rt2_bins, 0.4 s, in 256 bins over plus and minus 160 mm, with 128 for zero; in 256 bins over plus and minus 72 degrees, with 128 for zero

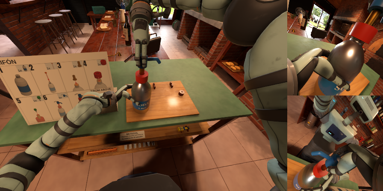R 500 -56 294, -11 0 -99, -95 29 11, 26, tips 12 19 104, 21 58 105, 5 57 104. L 505 -47 120, -19 -93 -30, -98 20 0, 81, tips 12 12 103, 18 -88 104, 3 -88 105. Base. Camera 206 -12 465, 64 -12 -76, -14 -99 4

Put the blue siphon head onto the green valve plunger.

0 128 128 116 129 131 125 220 128 128 128 128 128 128 128 128 128 128 128 128 128 128 128 27 128 128 128 128 128 128 128 128 128 128 128 128
